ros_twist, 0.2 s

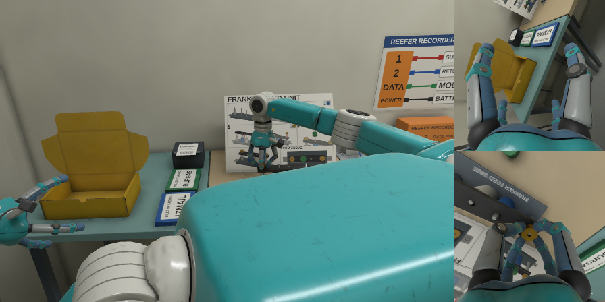R 619 -154 77, 0 0 -100, 52 85 0, 21, tips 0 -17 123, 17 0 123, 0 17 122, -17 0 123. L 373 426 182, 69 -62 -37, -71 -68 -19, 126, tips 0 73 123, 73 0 123, 0 -73 123, -73 0 123. Base. Camera -232 238 532, 88 -27 -40, -31 -95 -3

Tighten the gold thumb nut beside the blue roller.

right_twist: {linear: {x: -0.002, y: 0.000, z: -0.001}, angular: {x: -0.01, y: 0.02, z: -0.73}}
right_gripper: {position: 0.007}
right_thumb: {thumb_x: 0.000, thumb_y: -0.043, thumb_z: 0.020}
right_index: {index_x: 0.062, index_y: 0.000, index_z: 0.032}
right_middle: {middle_x: 0.000, middle_y: 0.056, middle_z: 0.027}
right_ring: {ring_x: -0.062, ring_y: 0.000, ring_z: 0.032}
left_twist: {linear: {x: 0.000, y: 0.000, z: 0.000}, angular: {x: 0.00, y: 0.00, z: 0.00}}
left_gripper: {position: 0.126}
left_thumb: {thumb_x: 0.000, thumb_y: 0.000, thumb_z: 0.000}
left_index: {index_x: 0.000, index_y: 0.000, index_z: 0.000}
left_middle: {middle_x: 0.000, middle_y: 0.000, middle_z: 0.000}
left_ring: {ring_x: 0.000, ring_y: 0.000, ring_z: 0.000}
cmd_vel: {linear: {x: 0.000, y: 0.000}, angular: {z: 0.00}}
